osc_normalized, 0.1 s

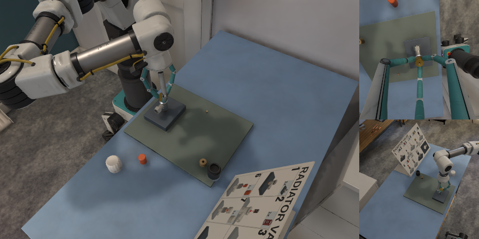R 409 -243 112, -1 0 -100, -75 66 1, 21, tips 0 -17 199, 16 7 199, -12 11 200. Base. Camera 817 -673 779, -37 46 -81, 82 57 -5

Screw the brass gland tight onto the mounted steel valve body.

[-0.001, 0.006, 0.008, 0.000, 0.001, 0.021, 0.74, 0.000, -0.013, 0.003, 0.000, 0.000, 0.000, -0.005, 0.006, 0.004, 0.000, 0.000, 0.000]
